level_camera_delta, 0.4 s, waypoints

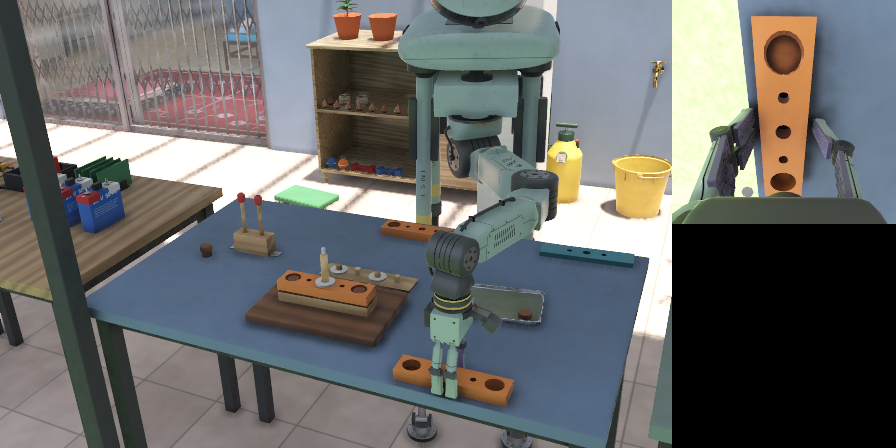R 163 805 1082, 0 100 0, 45 0 89, 70. Base. Camera 826, -2 42 91, 100 6 0

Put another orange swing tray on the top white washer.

R500500500500500500475 B499500500
